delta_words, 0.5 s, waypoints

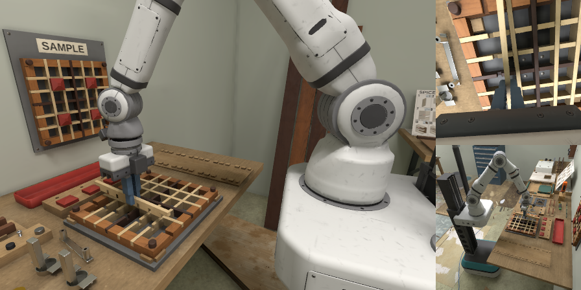R -199 292 476, 1 100 0, 53 -1 85, 7. Base. Camera 361, 0 31 95, 100 -1 0

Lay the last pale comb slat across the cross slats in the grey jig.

R right 2 down 15 near 21 ccw 4 close 7 B500500500
